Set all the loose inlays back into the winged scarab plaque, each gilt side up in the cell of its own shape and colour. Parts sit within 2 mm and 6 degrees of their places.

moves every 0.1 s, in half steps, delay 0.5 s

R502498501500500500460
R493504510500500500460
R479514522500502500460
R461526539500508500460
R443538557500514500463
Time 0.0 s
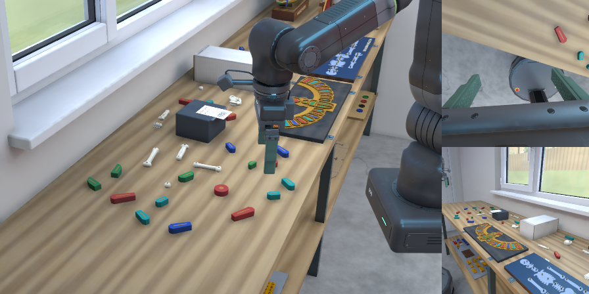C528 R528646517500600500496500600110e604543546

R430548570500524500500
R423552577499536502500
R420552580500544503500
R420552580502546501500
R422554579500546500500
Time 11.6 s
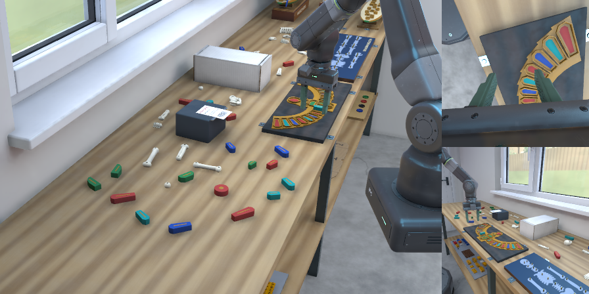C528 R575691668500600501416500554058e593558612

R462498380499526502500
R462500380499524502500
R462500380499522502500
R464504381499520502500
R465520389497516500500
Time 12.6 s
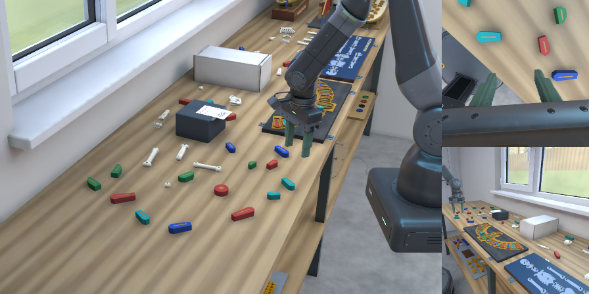C528 R557692606500600501447499585058e586549578

hold
hold
hold
hold
R503500500
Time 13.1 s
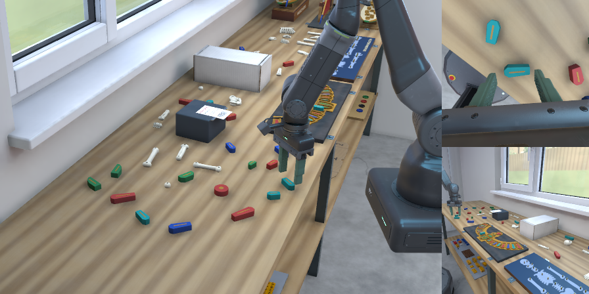C528 R552701592500600500452500587058e574555572

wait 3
R499512502
R496524502
R496526502
R500520500
R502510501
R503504500
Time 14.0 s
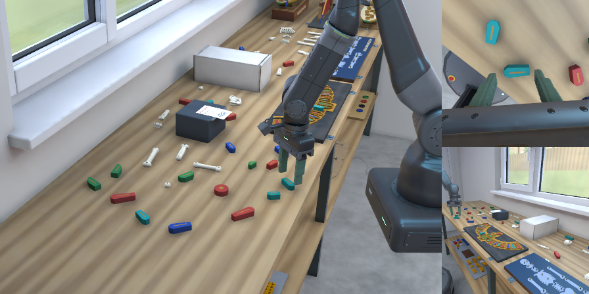C528 R552702592500600500451500587058e574555572

hold
R501498498500502500477
hold
R503498500500500500500
R503500500
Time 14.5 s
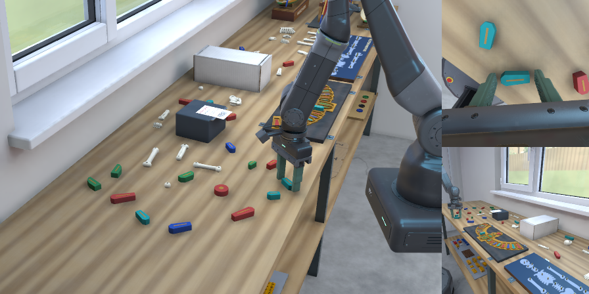C528 R551707592500600500451500587058e567559573

hold
hold
hold
hold
R500480500
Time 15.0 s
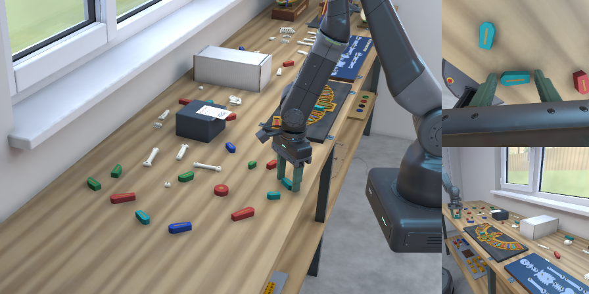C528 R552707592500600500452500588048e567559573

R502458504
R508436523
R514426545500498500500
R523440577
R528466603500496500500
R531486615501494498500
R532496618503494500500
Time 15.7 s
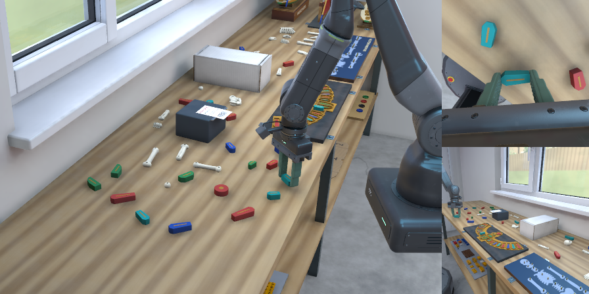C528 R552703593500600500452500588043e572556573

R532500618503494500500
R532502618503494500500
R533502617501494498500
R533500617501494498500
R532500618502492501500
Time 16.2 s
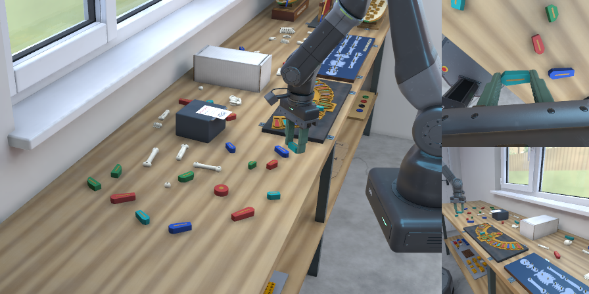C528 R557690615500600499449501586043e587550583

R532500618502492501500
R532502618501494498500
R531502615501496498500
R531512610503496500500
R527522597
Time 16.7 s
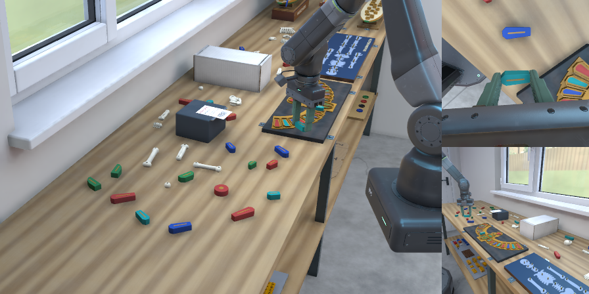C528 R565690647500600499444501583043e590554602

R517530565
R509532532
R503520510
R502506501500498500500
hold
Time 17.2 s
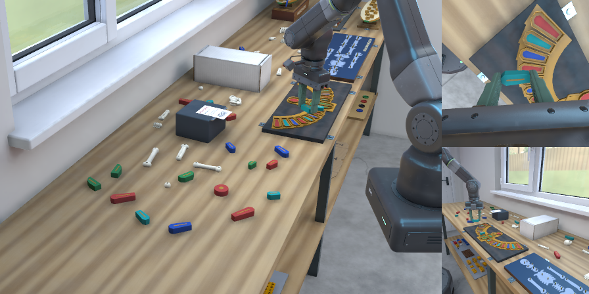C528 R574692679500600500440500580043e593563620

R500500497500500500500
hold
R500500497
R500512497
R500524497500502500500
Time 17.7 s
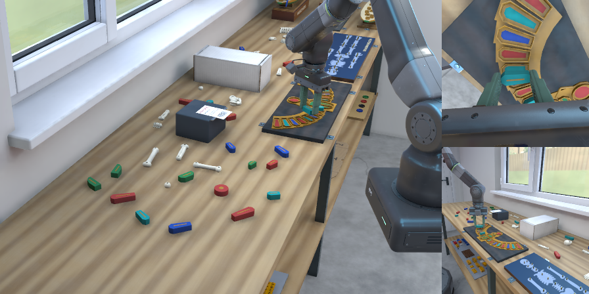C528 R576698688500600500439500579043e592569629

R498526499
R500516500
R501508498
hold
hold
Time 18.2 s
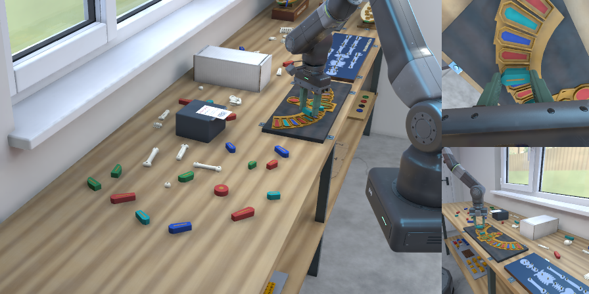C528 R576700688500600500439500580043e592570629

R501500498500500500510
R501500498500500500509
hold
hold
hold
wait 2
